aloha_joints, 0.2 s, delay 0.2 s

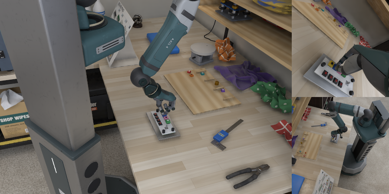R joints 36 86 128 -71 0, 302 -159 49, 0 0 -100, 81 -59 0, 0, tips 15 40 124, 17 54 124, 6 44 71. Torso joints 860. Base. Camera -430 -616 761, 64 49 -59, 62 -79 2
[0.632, 1.496, 2.234, -1.237, -0.002, 0.00, 0.015, 0.040, 0.124, 0.017, 0.054, 0.124, 0.006, 0.044, 0.071, 0.860, 0.000, 0.000, 0.000]

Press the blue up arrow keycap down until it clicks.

[0.630, 1.502, 2.228, -1.234, -0.001, 0.00, 0.016, 0.052, 0.120, 0.018, 0.044, 0.121, 0.006, 0.044, 0.067, 0.859, 0.000, 0.000, 0.000]
